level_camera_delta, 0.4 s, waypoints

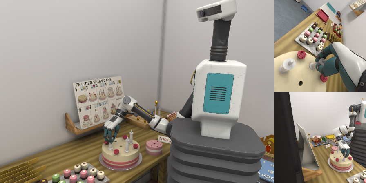R -127 553 1048, -9 99 -4, -68 -9 -73, 6, tips 14 35 123, 24 52 125, 7 59 126, -10 43 56, -22 42 51. Base. Camera 691, 1 25 97, 100 -4 0

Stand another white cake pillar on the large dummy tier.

R499498500500500498504t500497500i500504500m500504500r500499500l501498501 B500500500
